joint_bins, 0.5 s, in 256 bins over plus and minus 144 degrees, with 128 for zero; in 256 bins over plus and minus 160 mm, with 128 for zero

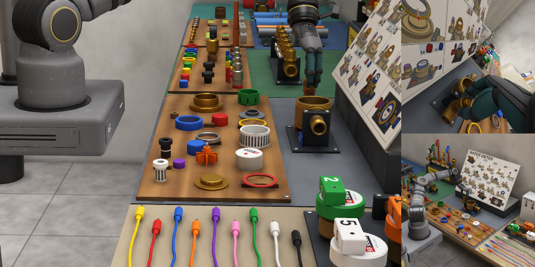R joints -50 70 -71 61 27 80 87, 574 65 925, 1 0 -100, 4 -100 0, 17, tips 11 23 104, 20 52 105, 5 54 105. Torso joints 530. Base. Camera 389 -1261 1264, -3 95 -32, 100 3 0

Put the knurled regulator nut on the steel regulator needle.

117 120 129 150 125 103 104 79 128 116 131 129 136 130 128 134 130 128 128 128 128
